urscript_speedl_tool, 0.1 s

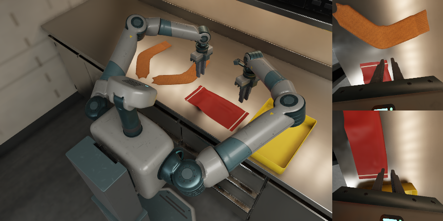R 326 1062 927, -3 100 -2, 85 4 52, 23. L 119 1061 1133, -3 100 -3, 74 4 67, 24. Base. Camera 2060, -6 77 63, 100 7 0

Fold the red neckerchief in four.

speedl(in_tool([0.045, -0.062, -0.030, -0.07, 0.00, 0.73]), a=5) # right
rq_move(209) # right
speedl(in_tool([0.061, -0.025, -0.039, -0.11, -0.04, 0.21]), a=5) # left
rq_move(199) # left
set_base([0.000, 0.000, 0.00])
